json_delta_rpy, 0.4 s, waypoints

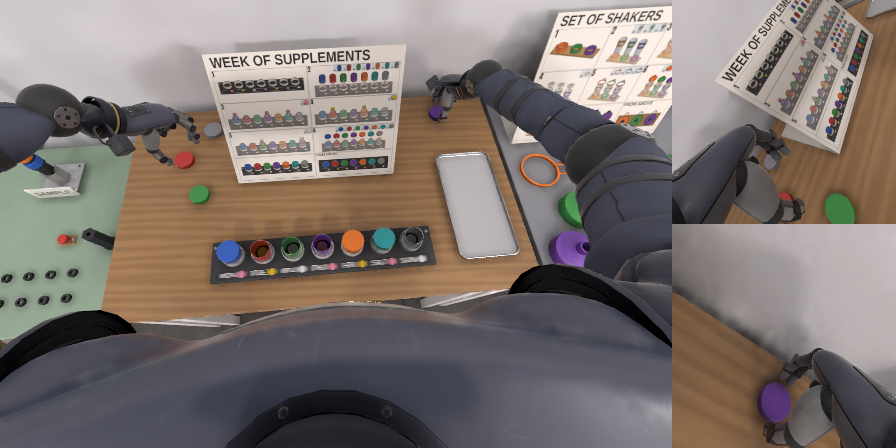R 688 -368 26, 0 0 -100, 100 -9 0, 57, tips 15 11 124, 23 83 126, 6 82 125, -10 40 66, -21 39 59. L 520 300 153, 0 0 -100, -77 64 0, 58, tips 15 -10 124, 24 -83 126, 6 -83 125, -10 -40 66, -21 -39 60. Base. Head -6 69. Camera 106 -5 674, 36 -4 -93, -10 -100 0

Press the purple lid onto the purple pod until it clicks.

{"right": {"position": {"x": -0.4, "y": 0.3, "z": -11.4}, "rotation": {"roll": 0.0, "pitch": -0.1, "yaw": 0.0}, "grip": 0.46, "thumb": {"thumb_x": 0.1, "thumb_y": 6.3, "thumb_z": 0.0}, "index": {"index_x": 0.0, "index_y": -6.7, "index_z": 0.0}, "middle": {"middle_x": 0.0, "middle_y": -7.9, "middle_z": 0.0}, "ring": {"ring_x": -0.1, "ring_y": 0.9, "ring_z": -0.6}, "little": {"little_x": 0.3, "little_y": 0.1, "little_z": -0.1}}, "left": {"position": {"x": -0.3, "y": -0.2, "z": 0.0}, "rotation": {"roll": 0.1, "pitch": -0.1, "yaw": -0.6}, "thumb": {"thumb_x": 0.2, "thumb_y": 0.5, "thumb_z": 0.0}, "index": {"index_x": 0.0, "index_y": -0.2, "index_z": 0.0}, "middle": {"middle_x": 0.0, "middle_y": -0.1, "middle_z": 0.0}, "ring": {"ring_x": -0.1, "ring_y": -0.8, "ring_z": -0.3}, "little": {"little_x": 0.6, "little_y": -0.1, "little_z": -0.7}}, "base": {"forward": 0.0, "left": -0.1, "turn_left": 0.0}, "head": {"pan": 0.0, "tilt": -0.1}}
